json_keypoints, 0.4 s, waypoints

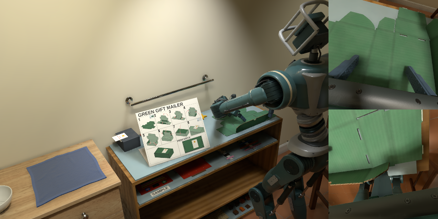R 361 -154 806, -1 21 -98, 0 -98 -21, 0. L 502 -6 787, -1 -68 -73, -100 1 0, 109. Base. Camera -778 1233 1765, 79 -42 -46, -50 -86 -7
{"right": {"points": [362.1, -179.1, 923.3, 361.3, -144.0, 808.1, 361.3, -163.5, 803.9]}, "left": {"points": [502.4, 75.8, 875.4, 437.1, -4.9, 787.2, 566.1, -6.3, 787.4]}, "base": [0.0, 0.0, 0.000]}

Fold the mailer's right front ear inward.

{"right": {"points": [393.3, -153.3, 922.8, 392.6, -118.6, 807.5, 392.5, -138.1, 803.3]}, "left": {"points": [499.6, 73.8, 869.6, 433.3, -5.6, 780.6, 563.3, -7.7, 780.5]}, "base": [0.0, -0.2, 0.000]}
